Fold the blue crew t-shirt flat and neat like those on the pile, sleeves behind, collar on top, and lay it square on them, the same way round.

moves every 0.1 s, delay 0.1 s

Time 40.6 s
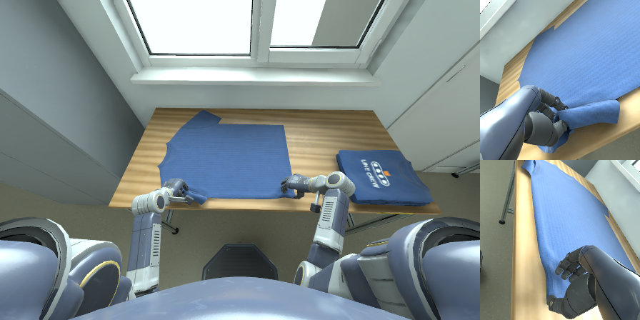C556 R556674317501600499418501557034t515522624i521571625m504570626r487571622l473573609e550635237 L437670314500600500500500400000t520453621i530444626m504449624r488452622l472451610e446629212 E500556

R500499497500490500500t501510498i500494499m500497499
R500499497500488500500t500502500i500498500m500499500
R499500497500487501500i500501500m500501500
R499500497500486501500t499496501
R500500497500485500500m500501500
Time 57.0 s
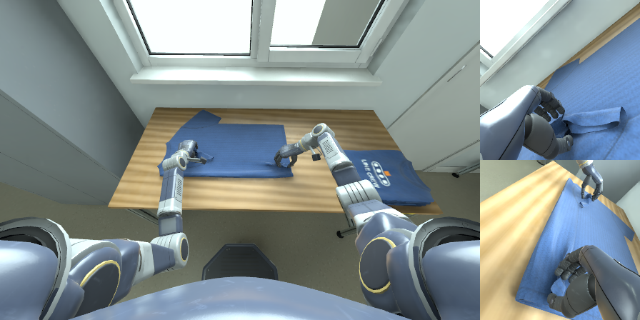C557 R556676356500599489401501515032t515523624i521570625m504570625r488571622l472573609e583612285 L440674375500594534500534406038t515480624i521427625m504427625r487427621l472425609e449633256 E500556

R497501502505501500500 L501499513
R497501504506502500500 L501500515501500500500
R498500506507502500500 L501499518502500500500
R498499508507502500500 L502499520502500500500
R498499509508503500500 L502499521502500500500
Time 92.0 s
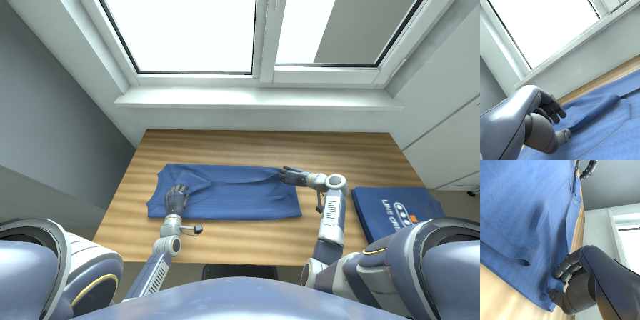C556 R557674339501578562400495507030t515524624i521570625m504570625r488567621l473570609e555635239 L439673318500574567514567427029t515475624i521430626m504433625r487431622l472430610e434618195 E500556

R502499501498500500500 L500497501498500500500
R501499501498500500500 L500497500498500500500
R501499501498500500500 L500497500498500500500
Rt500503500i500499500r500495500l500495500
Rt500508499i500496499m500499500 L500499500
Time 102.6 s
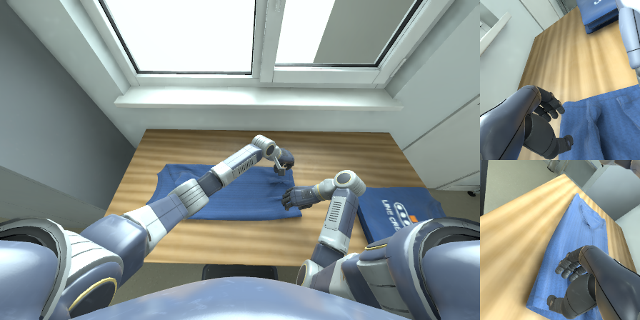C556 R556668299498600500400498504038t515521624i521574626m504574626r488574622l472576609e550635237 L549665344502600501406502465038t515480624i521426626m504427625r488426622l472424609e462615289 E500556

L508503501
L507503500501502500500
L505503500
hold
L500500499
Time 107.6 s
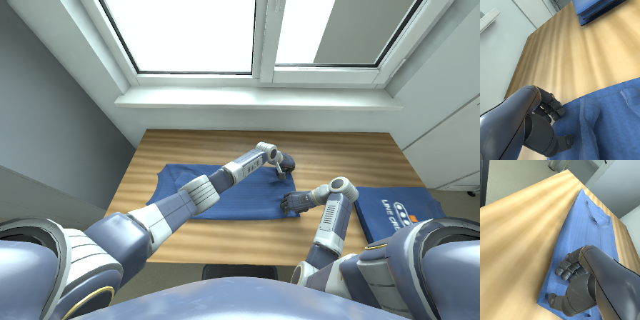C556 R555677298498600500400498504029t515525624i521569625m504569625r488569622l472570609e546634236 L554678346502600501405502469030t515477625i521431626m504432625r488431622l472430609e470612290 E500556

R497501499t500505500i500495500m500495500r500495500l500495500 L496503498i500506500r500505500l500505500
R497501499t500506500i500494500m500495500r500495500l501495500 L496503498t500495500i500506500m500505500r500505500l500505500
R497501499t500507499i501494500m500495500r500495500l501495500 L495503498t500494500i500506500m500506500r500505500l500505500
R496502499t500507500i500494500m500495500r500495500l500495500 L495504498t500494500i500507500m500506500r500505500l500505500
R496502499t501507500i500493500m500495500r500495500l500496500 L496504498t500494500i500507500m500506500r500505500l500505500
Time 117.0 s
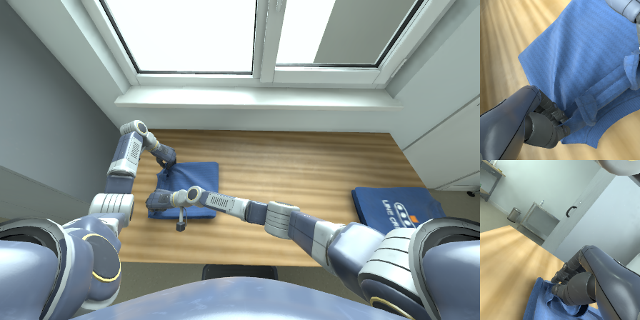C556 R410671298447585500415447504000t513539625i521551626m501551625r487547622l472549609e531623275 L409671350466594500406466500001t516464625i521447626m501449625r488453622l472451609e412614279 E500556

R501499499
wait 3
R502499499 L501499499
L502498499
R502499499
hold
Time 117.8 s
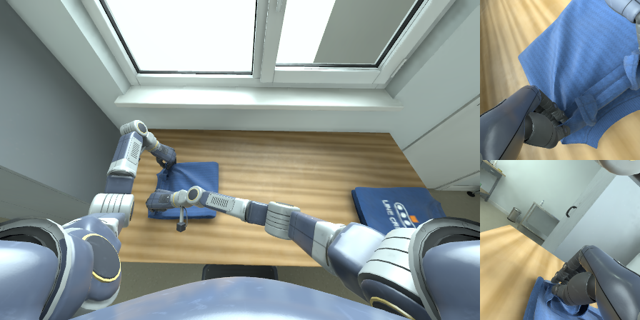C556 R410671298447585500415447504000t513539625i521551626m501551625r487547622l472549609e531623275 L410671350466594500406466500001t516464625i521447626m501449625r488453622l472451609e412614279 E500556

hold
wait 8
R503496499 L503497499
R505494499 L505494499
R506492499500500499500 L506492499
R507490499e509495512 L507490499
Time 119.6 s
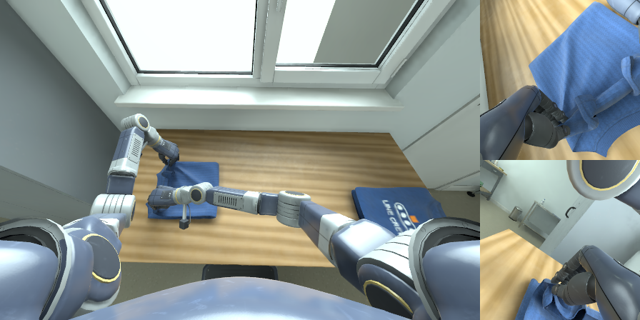C557 R417662298449586500414449504000t513539625i521551626m501551625r487547622l472549609e540620283 L417662350467594500406467499001t516464625i521447626m501449625r488453622l472451609e413614279 E500556

R521474498499501497500 L523475499501499498500
R525473498499501496500 L526473498500499498500
R527471499500501495500 L528471498500499498500
R530469499500501495500 L531469498500499497500
R532468499499502494500 L534468499500499497500
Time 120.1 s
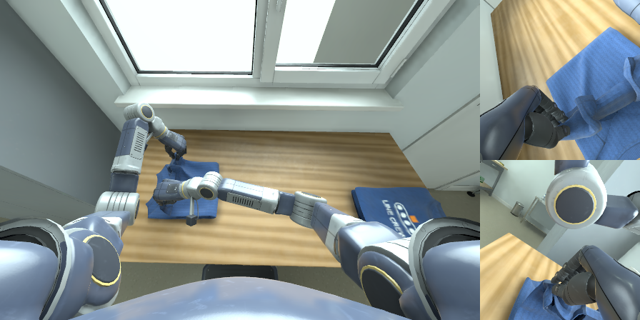C556 R430647298455589501411455506000t513540625i521551626m501551625r487547622l472549609e551622283 L430647350471596500404471497001t516464625i521447626m501449625r488453622l472451609e415615281 E500556

R534468498498502494500 L536468499500498497500
R535468498498502493500 L538469498500498497500e506494512
R536472497499502493500 L538472498501499496500
R537476497499502494500e516497502 L538476498501499496500
R537481497499502494500e517497500 L538482498500499497500
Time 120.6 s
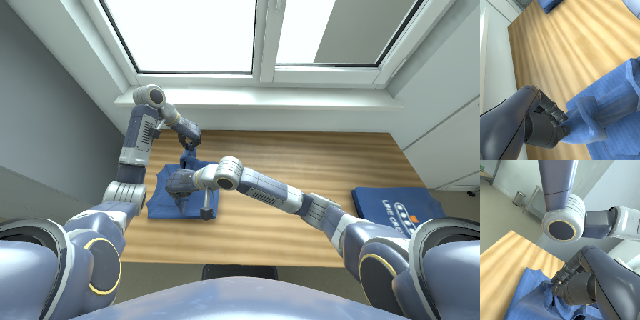C557 R449631297466594501407466512000t513540625i521551626m501551625r487547622l472549609e560623281 L451631349478597500403478495001t516464625i521447626m501449625r488453622l472451609e419612287 E500556

R536484497499502494500e516498498 L537486498500499497500
R533487497499501495500e515499496 L535488498500498497500
R531490497499501496500e514499496 L532490498500498497500
R528493498499501496500 L529492498
R524494498499501497500 L526494498501499498500
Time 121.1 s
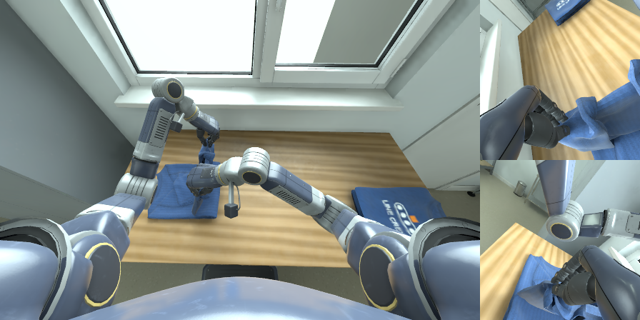C556 R468623297474597501405474516000t513540625i521551626m501551625r487547622l472549609e568623278 L470624349483599499402483492001t516464625i521447626m501449625r488453622l472451609e426610292 E500556

R521495498499501498500 L521496499501499498500
R518496498499500498500 L517497499500500498500
R514497498500500498500 L515497498
R511498499 L512498498501499499500
R509499499500500498500 L509499499501499499500
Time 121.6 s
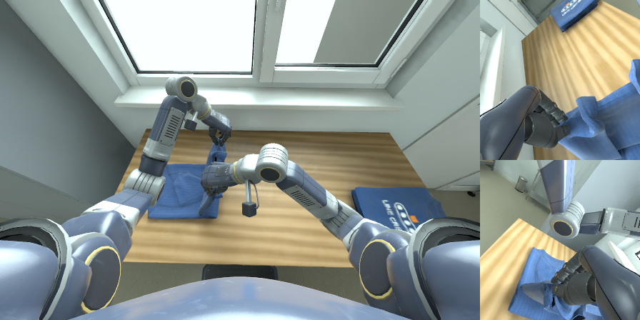C557 R479621296478597500404478517000t513540625i521551626m501551625r487547622l472549609e574623274 L481622348486599500401486491001t516464625i521447626m501449625r488453622l472451609e431610294 E500556

R507499498 L507499499
R501501499 L502500499
R496503499500500501500 L496502499
R492504499 L492504499500500501500
R490505499500500502500 L490505499
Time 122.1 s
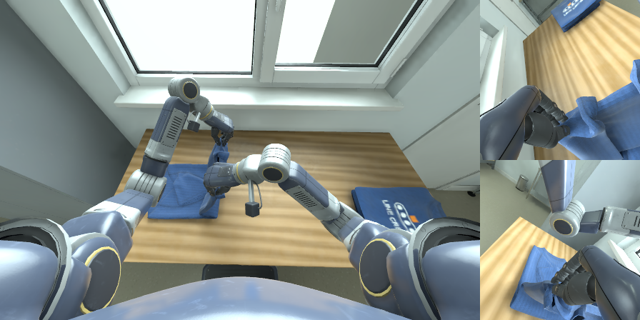C557 R479622296478598500404478517000t513540625i521551626m501551625r487547622l472549609e574624273 L481623349486599500401486490001t516464625i521447626m501449625r488453622l472451609e432610294 E500556

R488507499500499502500 L488507499500501501500
R485509499501499503500 L485509499500501502500
R481512499501499503500 L482511499500501502500
R478515499500498504500 L478513499500501502500
R475517499500498505500 L475517499500502503500
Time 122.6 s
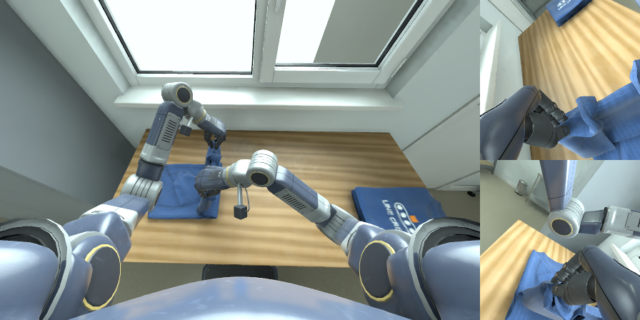C556 R469628297473596500405473515000t513540625i521551626m501551625r487547622l472549609e570626272 L472629349483598500402483492001t516464625i521447626m501449625r488453622l472451609e428613290 E500556

R473519499501499505500 L472520500500502503500
R470522499501498506500 L471522500500501503500
R468525500501498507500e491502500 L470524500500501504500
R468528500501498507500e491501502 L469526500499502505500
R469529499502498507500e489500503 L469527500499502504500
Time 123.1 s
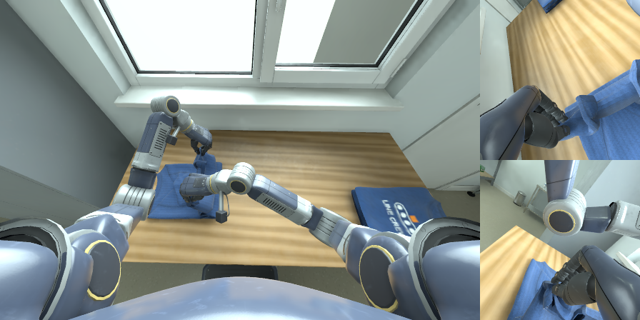C556 R454640297464593500407464511000t513540625i521551626m501551625r487547622l472549609e566627271 L457641349477597500403477495001t516464625i521447626m501449625r488453622l472451609e424615286 E500556

R470529499502498507500 L470528500500501504500
R471529499501498506500 L472528500500501504500
R473527500501499506500 L475527500500502504500
R476525500501499506500 L477524499500502503500
R480523499501499505500 L479521499500501502500
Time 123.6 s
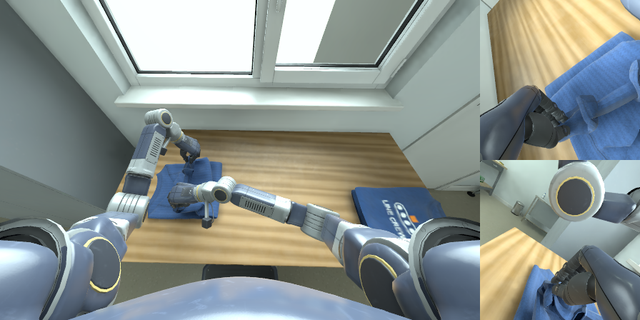C556 R436658297453588500412453506000t513540625i521551626m501551625r487547622l472549609e557626276 L439658349470595500405470498001t516464625i521447626m501449625r488453622l472451609e420618280 E500556

R482521499501499504500 L483519499500501502500
R485517500501499503500 L486517499500501502500
R489514500501500503500 L489514499500501502500
R492511499 L491510499
R494508498500500502500 L493507499500501501500
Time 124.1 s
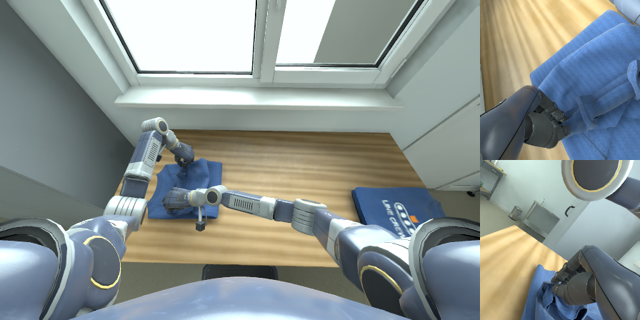C557 R428667297448586500414448505000t513540625i521551626m501551625r487547622l472549609e550625278 L431667349467594500406467500001t516464625i521447626m501449625r488453622l472451609e419618278 E500556

R495506499 L495506499
R496505498500499501500 L497505499500500501500
L499502499
R501500499
hold
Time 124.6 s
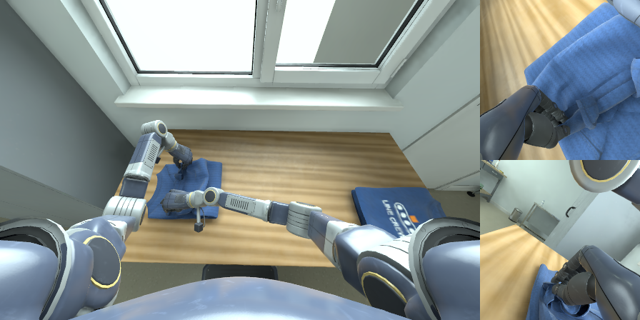C556 R426670297447585500415447504000t513540625i521551626m501551625r487547622l472549609e547626276 L429670350466594500406466501001t516464625i521447626m501449625r488453622l472451609e419618278 E500556

hold
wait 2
R501496499 L501496499
R503493499 L502493499
R504491499e506495509 L503491499
R504490499500500499500e506494511 L503491499501500499500
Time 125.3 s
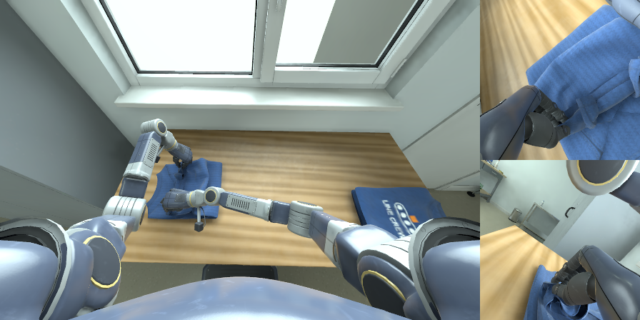C556 R426668297447585500415447504000t513540625i521551626m501551625r487547622l472549609e549625278 L429667349466594500406466501001t516464625i521447626m501449625r488453622l472451609e419618278 E500556

R504489500 L503489500
R504488498500500499500 L504488499
R506486498500501498500 L505486499500499499500
R507484499 L506484499
R508482498500500499500 L507482499e496495504
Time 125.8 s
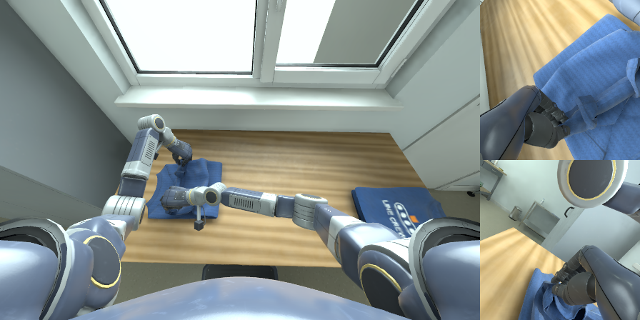C556 R429662297449586501414449505000t513540625i521551626m501551625r487547622l472549609e552623282 L431661350468595500405468499001t516464625i521447626m501449625r488453622l472451609e418618279 E500556

R509481498499500498500 L508481499500499499500
R511479499499501497500 L509479499500499498500
R512477499500501497500 L511477499500500498500
R515475499500501497500 L513476499500499498500
R517474499499501497500e510499501 L515475499
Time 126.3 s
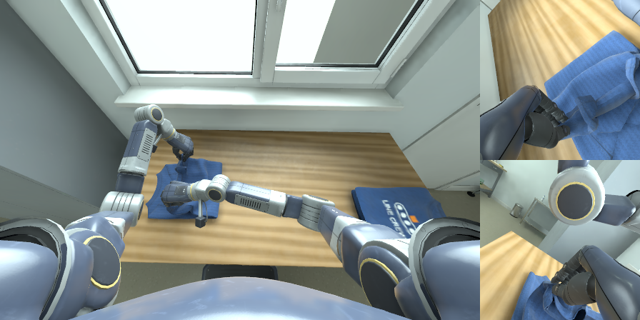C556 R434650297453588501412453506000t513540625i521551626m501551625r487547622l472549609e556623281 L436650350471596500404471499001t516464625i521447626m501449625r488453622l472451609e417616281 E500556

R519474499499501496500e510497503 L517474499500499498500
R522473498499501495500e510497502 L520474499500499497500
R526471498499502495500e511497502 L524472499501498497500
R529469499499502495500 L528470498501498497500
R533468498499502494500 L532469498500499497500
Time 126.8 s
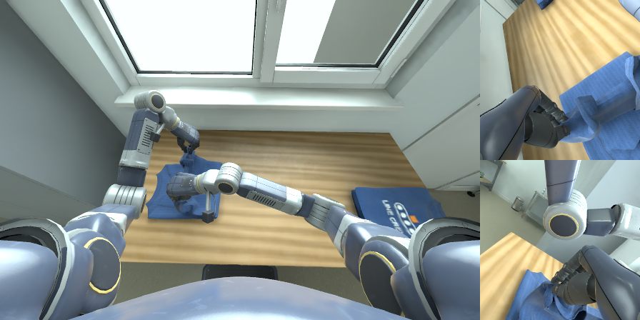C556 R448633297462592500408462510000t513540625i521551626m501551625r487547622l472549609e564622281 L449634349476597500403476495001t516464625i521447626m501449625r488453622l472451609e420613286 E500556

R536468498499502493500 L535469498500499497500e502486516
R539470498499503493500 L539471498500498497500e497483516
R540473498499503493500 L541474498501498497500e501484516
R541478498499502493500 L542479497501498497500e510489514
R543484497499502493500 L542485498500498496500e516493512
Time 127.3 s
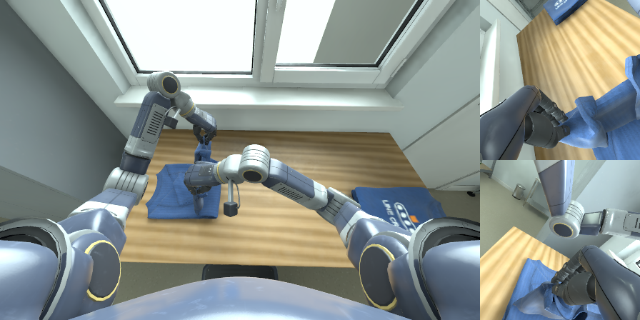C557 R468619297472596501405472516000t513540625i521551626m501551625r487547622l472549609e570619283 L468620349481598500402481492001t516464625i521447626m501449625r488453622l472451609e421606293 E500556

R544492497499502493500 L542492498500498496500
R543498498499502493500 L542498498501497497500
R543503498499502493500 L543502497501497497500
R543506497499501494500e524502477 L543505497500498497500
R542507497499501495500 L541507497500498497500
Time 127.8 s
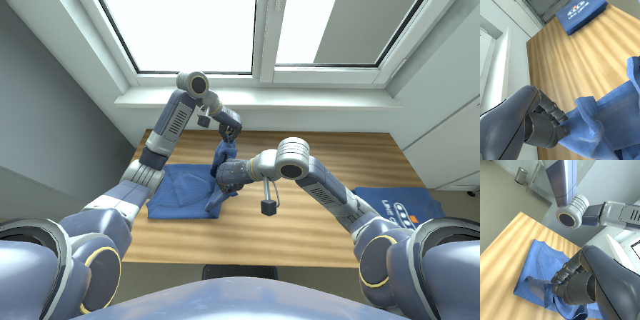C556 R495618296485599501403485521000t513540625i521551626m501551625r487547622l472549609e585619273 L494618348487599499402487488001t516464625i521447626m501449625r488453622l472451609e433605299 E500556

R541508498499502495500 L539507498501497497500
R537509498499501495500 L536508498501497498500
R533510498500501495500 L533509498501498498500
R530511498500501496500 L529509498501498497500
R527512499500501497500 L525510498
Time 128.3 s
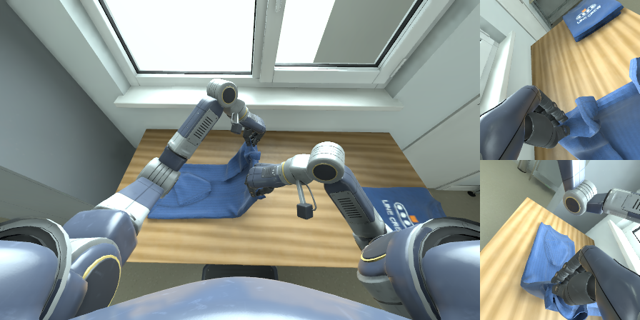C556 R515623296493600500403493523000t513540625i521551626m501551625r487547622l472549609e592622255 L514623347492600500402492483001t516464625i521447626m501448625r488453622l472451609e442606300 E500556

R523512499500501497500 L522512498500498498500
R521513498499500497500e505499479 L520513499500498498500
R518514499499500497500e505499480 L517512499501499498500
R516513499e502500481 L515511498501499498500
R513511499500501498500e501501484 L513511498
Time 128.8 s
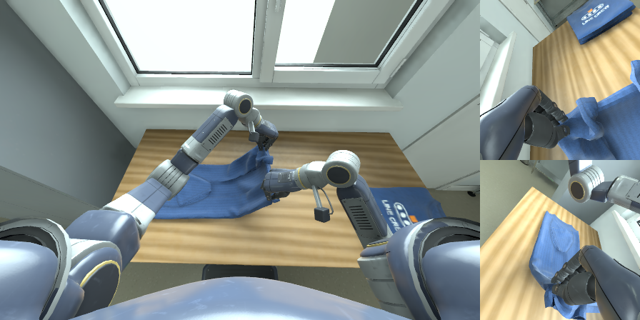C556 R527631295497600500403497524000t513540625i521551626m501551625r487547622l472549609e593622242 L525631347495600500402495480001t516464625i521447626m501448625r488453622l472451609e448607299 E500556

R511510499e501500487 L511510499501499499500
R510510499e502499488 L509508499501499499500
R509509498500500499500e502498489 L507507499500499499500
R507507498 L506506498500499499500
R505506499501500499500 L506506498
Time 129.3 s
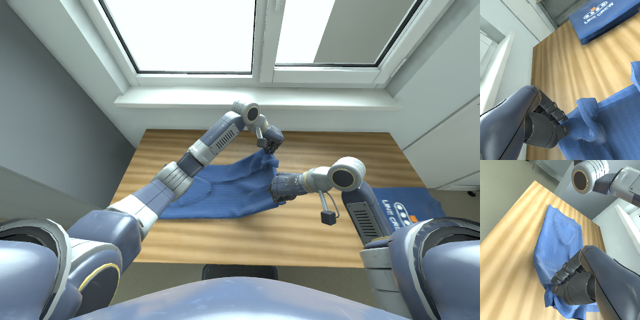C556 R533636295499600500403499525000t513540625i521551626m501551625r487547622l472549609e594622235 L531635347496600500402496479001t516464625i521447626m501448625r488453622l472451609e451608298 E500556

R505505499 L505505499
R504504499500500499500 L503504499
R502502499 L502502499
L500500499500500499500
R499500498 L499499499
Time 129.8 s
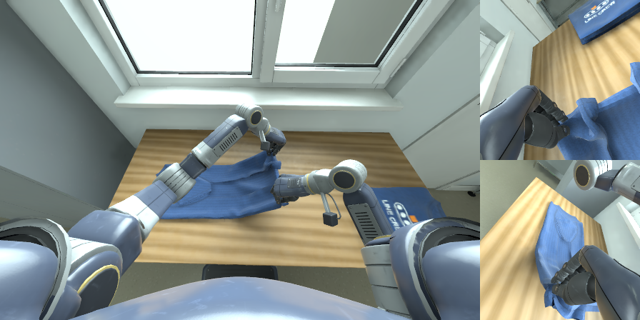C556 R535638296500600500403500524000t513540625i521551626m501551625r487547622l472549609e594621233 L533638347496600500402496479001t516464625i521447626m501448625r488453622l472451609e452609298 E500556

hold
hold
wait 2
R498499499 L498499499
hold
R498500499 L498499499
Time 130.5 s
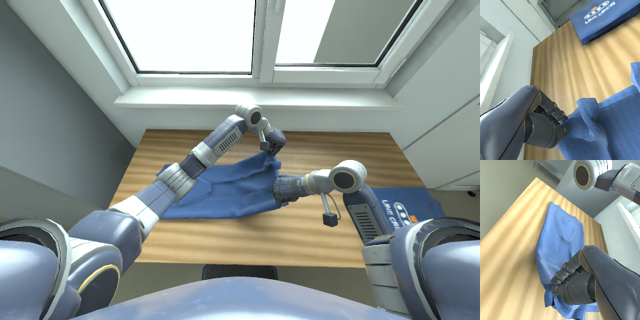C556 R534638295500600500403500524000t513540625i521551626m501551625r487547622l472549609e594621233 L533638347497600500402497479001t516464625i521447626m501448626r488453622l472451609e451609298 E500556

hold
hold
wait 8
R497499499 L496499499
R493499499 L493499499
R491499499 L492499499500500501500
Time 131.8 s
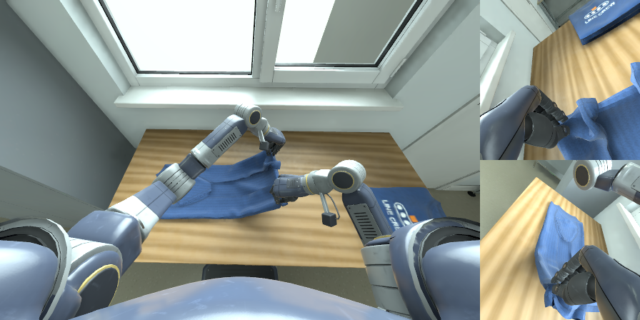C556 R534638296500600500403500524000t513540625i521551626m501551625r487547622l472549609e594622233 L532638347497600500402497479001t516464625i521447626m501448626r488453622l472451609e451609297 E500556

R490498499500500501500 L491499500
R490498499 L490499500
R488499499 L488498499500501500500
R485498499500499501500 L486498499500501501500
R483498499 L484498499500501501500
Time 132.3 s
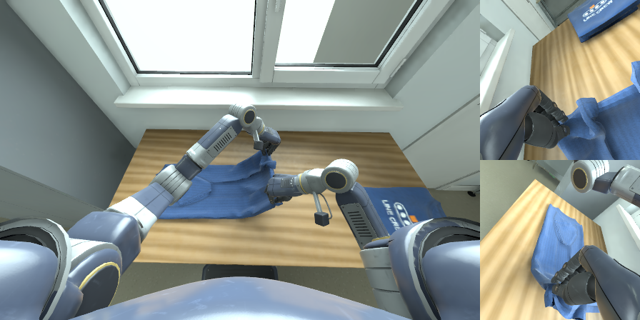C556 R528638296498600500403498524000t513540625i521551626m501551625r487547622l472549609e592623237 L526637347495600500402496479001t516464625i521447626m501448625r488453622l472451609e448610297 E500556

R481498499500499502500 L481499499500502501500
R478497498 L479498499500502502500
R476497498501499502500 L476497500500501502500
R473496499501499503500 L474496500500501502500
R470495499500499503500 L471496500500502502500
